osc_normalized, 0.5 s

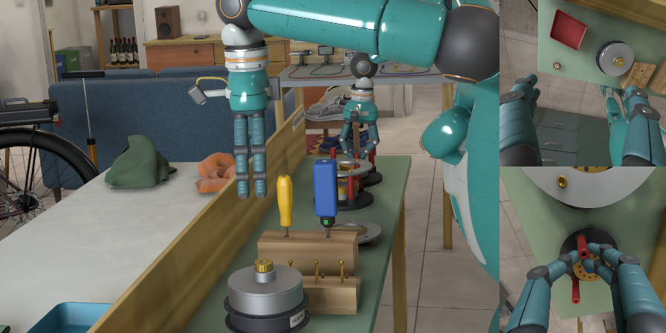R 287 -593 88, 10 -1 -100, 97 -24 9, 3, tips 0 -12 145, 12 13 146, -12 4 144. L 478 402 330, -1 0 -100, 0 -100 0, 126, tips 0 75 145, 12 -74 147, -12 -74 147. Base. Camera 385 1495 637, 9 -96 -26, -100 -7 -7

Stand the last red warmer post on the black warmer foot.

[0.012, 0.004, -0.015, -0.009, 0.015, 0.000, 1.00, 0.000, -0.011, 0.006, 0.000, 0.018, 0.009, 0.000, 0.000, 0.000, 0.000, 0.000, 0.000, 0.000, 0.000, 0.000, -1.00, 0.000, 0.000, 0.000, 0.000, 0.000, 0.000, 0.000, 0.000, 0.000, 0.000, 0.000, 0.000]
